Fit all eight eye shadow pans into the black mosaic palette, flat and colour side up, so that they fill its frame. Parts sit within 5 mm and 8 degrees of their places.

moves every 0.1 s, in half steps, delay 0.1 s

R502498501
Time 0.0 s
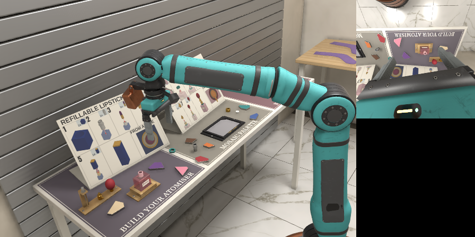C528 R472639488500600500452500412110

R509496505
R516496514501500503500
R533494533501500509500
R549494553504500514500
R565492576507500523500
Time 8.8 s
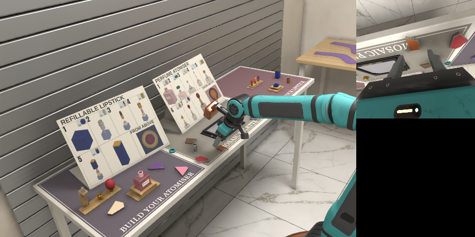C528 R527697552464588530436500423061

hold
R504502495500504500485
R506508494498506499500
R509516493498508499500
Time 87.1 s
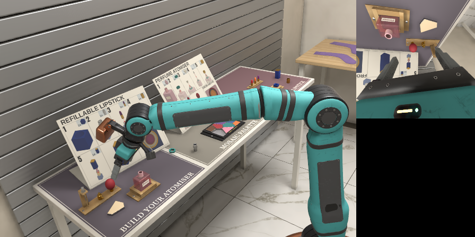C528 R430673477457588517461499408097

R435582431505520504500
R450592449505518504500
R471590473503512503500
R490580492501508503500
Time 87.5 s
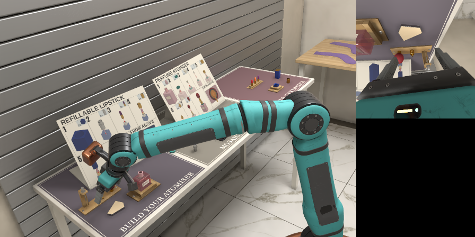C528 R419689467457587525451501413097

R501560503501504503500
R506540506
R505518504
hold
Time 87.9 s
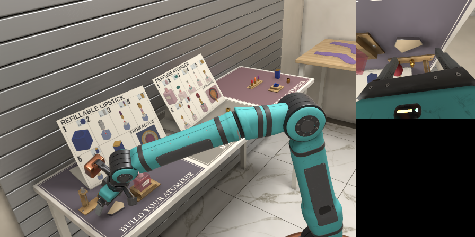C528 R419698467457586526449501414097

R502498501
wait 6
R503496503
R505496504
hold
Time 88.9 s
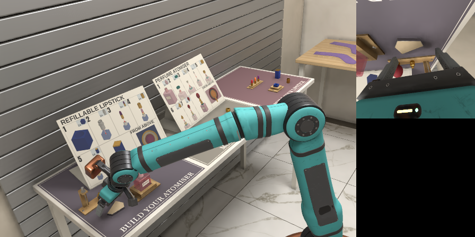C528 R419698467457586526449501414097

hold
hold
R501498504500496500488
R500500506500492500500
R501502509498484499500
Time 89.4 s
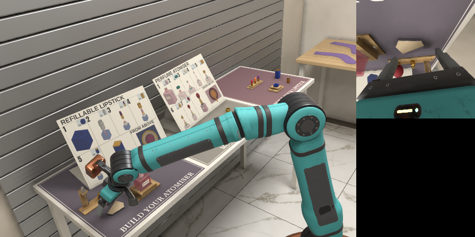C528 R419698468457586526450501413085

R501506509498478499500
R501508509497480501500
R500514506499486502500
R501518503500492500500
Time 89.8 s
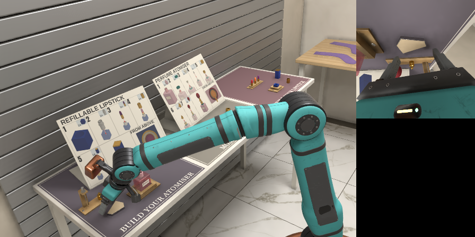C528 R419700469454587520460500408085

R502518501500496500500
hold
hold
hold
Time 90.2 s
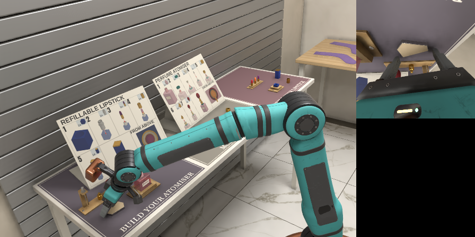C528 R419703469454587519463500407085

R504498501500500500478
hold
hold
R502498501500500500496
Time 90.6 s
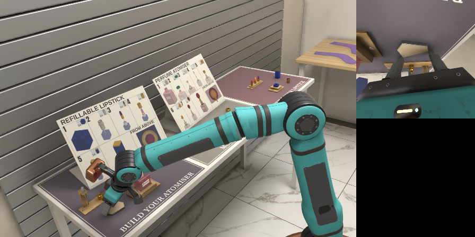C528 R419703469454587518463500407066

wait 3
R502484501500500500492
R502466501
R504434499500496500500
R506406502498494499500
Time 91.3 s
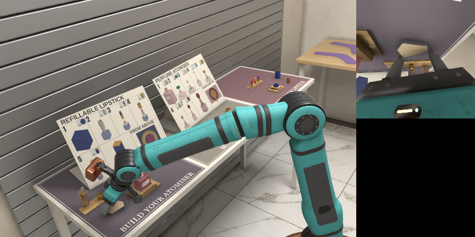C528 R419700469454587518463500407065

R517382512496488499500
R529372527496486499500
R549376549496482499500
R566388565498480499500
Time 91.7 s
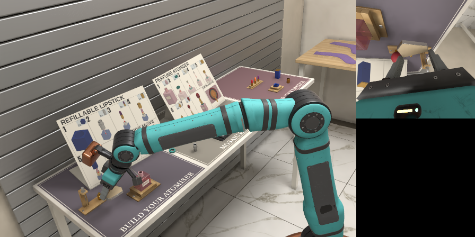C528 R422680472454588514470499405065

R580406581501478498500
R587416590504478499500
R592426595509478499500
R593432598513478498500
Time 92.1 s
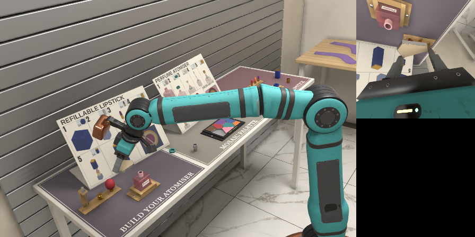C528 R438662488453588508484500401065

R594440601518478498500
R597444604520478496500
R600454607525478494500
R602464608528478493500
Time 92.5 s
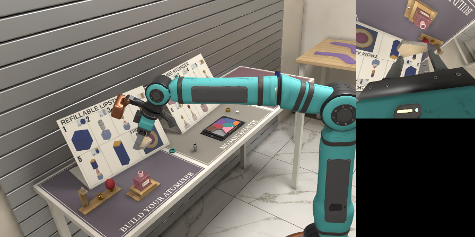C528 R452653504453587510497510401065

R603476610529478491500
R603486610527478490500
R605498613523476489500
R605508611521476488500
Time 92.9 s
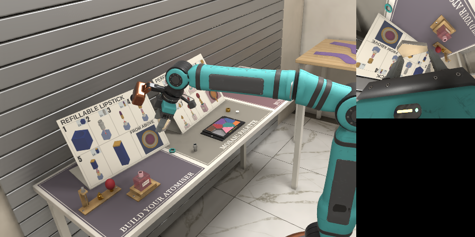C528 R471649523455587518512526404065

R604520608515474486500
R602532603509474486500
R600544601501472485500
R597552597492472487500
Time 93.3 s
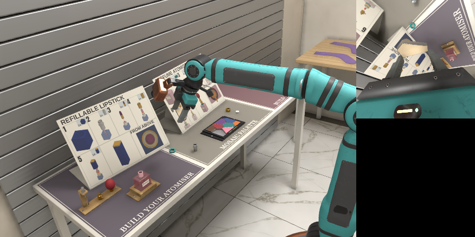C528 R489653542458589517530532410065

R595558592485472488500
R590564589479472493500
R589568584474472495500
R588570582472472496500
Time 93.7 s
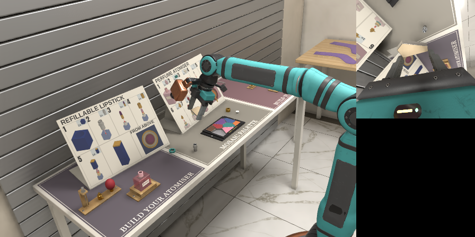C528 R505664558461592502547522414065

R584574580471474498500
R581580577470476500500
R569590564474478502500
R557598549476482502500
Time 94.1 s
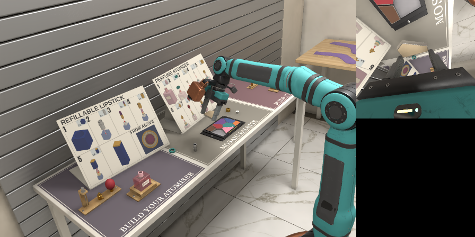C528 R520677572462590479560507421065

R534596529482486502500
R517586512489490502500
R506564502
R501542496498498499500
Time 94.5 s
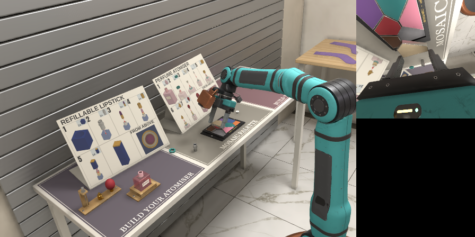C528 R526693578463587467567501426065

R501522498
R501508498
hold
hold
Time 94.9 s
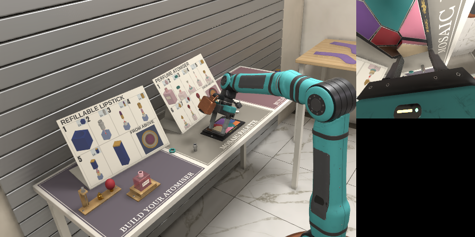C528 R526698578463587466567500426065

hold
hold
R499498496
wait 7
R501500496503498499500
R501502496
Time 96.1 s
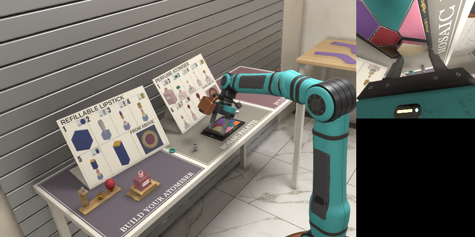C528 R526698577463587466567500426065

R501504498
R501504498
R501504498
R501504496
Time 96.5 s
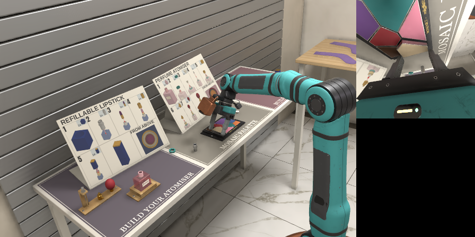C528 R526699577464587467568500427065

hold
R501500498
hold
hold
hold
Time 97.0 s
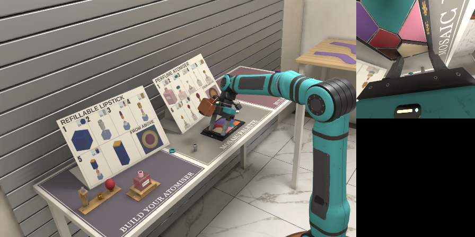C528 R526700577464587467568500427065

hold
R501498498500500500510
R501498498500500500508
hold
hold
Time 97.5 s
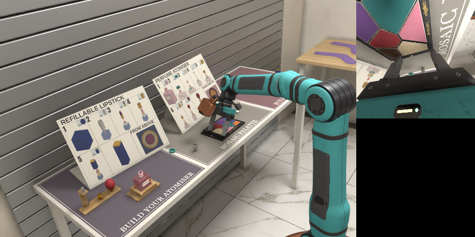C528 R526700577464587467568500427073

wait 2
R501484498
R503470499
R509446503
R524432510500500500512
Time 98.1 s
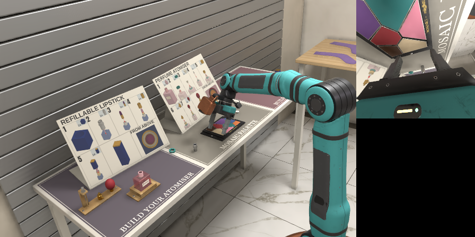C528 R526696578464587467568500427073

R553428531
R580438549500500500524
R603448563
R614458569500500500512
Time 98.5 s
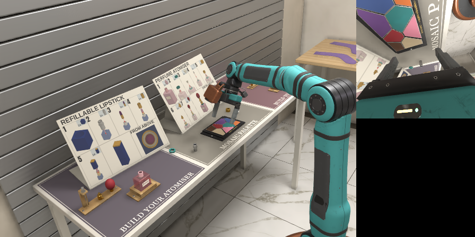C528 R538684585464587467568500427098

R615464570
R610468566
R595472556
R577478546
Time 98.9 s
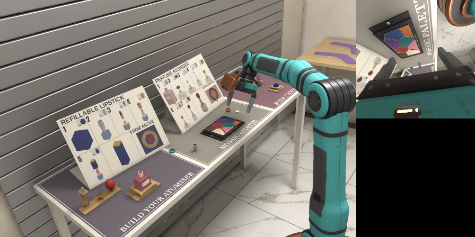C528 R558679597463587467568501426110

R555484532
R537488521
hold
hold
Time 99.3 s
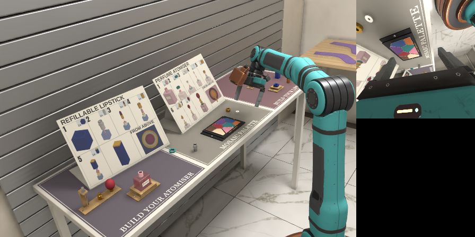C528 R565677602463587467568500427110

hold
hold
hold
hold
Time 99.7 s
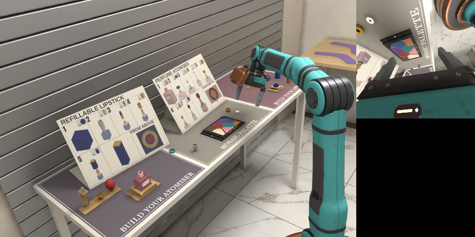C528 R565677602464587467568500427110

hold
hold
hold
hold
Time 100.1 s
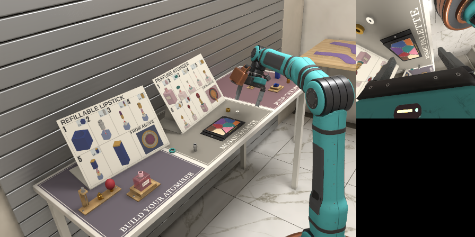C528 R565677602464587467568500427110

done
